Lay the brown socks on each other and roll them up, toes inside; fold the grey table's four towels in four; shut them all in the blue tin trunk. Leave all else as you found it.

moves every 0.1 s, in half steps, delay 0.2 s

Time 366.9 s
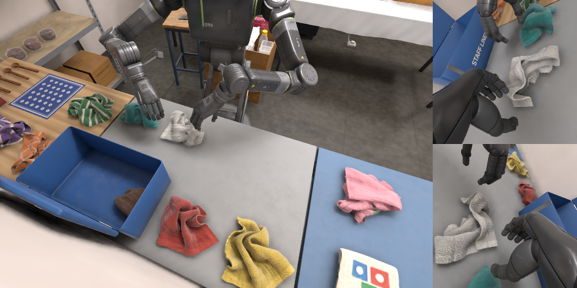C557 R437649394500600500551500414056t515512624i521582626m504582626r488583622l472584609e382624475 L486652382500600500598500521047t515484624i521422625m504422626r488421622l472419609e579627413

L482508497500538500500
L480508496498538501500
L482508497498536501500
L482510497500534500500
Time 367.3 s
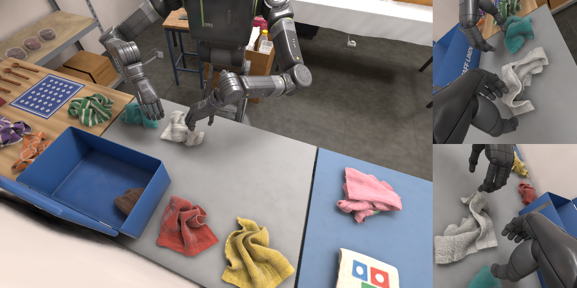C557 R437649394500600500551500414056t515512624i521582626m504582626r488583622l472584609e382624475 L482654381500600500600500494048t515485624i521422625m504422626r488421622l472419609e572626411

L487514498500526500500
L490518498500518500500
L494522500
L497524500500504500500
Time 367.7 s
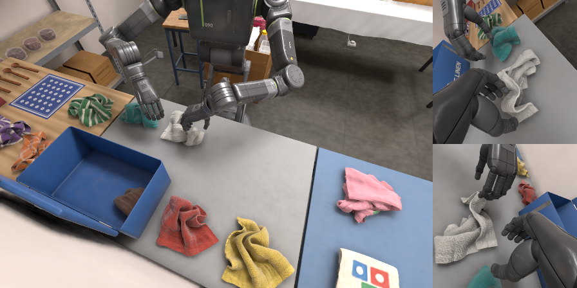C557 R437649394500600500551500414056t515512624i521582626m504582626r488583622l472584609e382624475 L478657380500600500596500471048t515485624i521422625m504422626r488421622l472419609e564625409

L500526500
L500526500
L500526500
L500522500e501504502
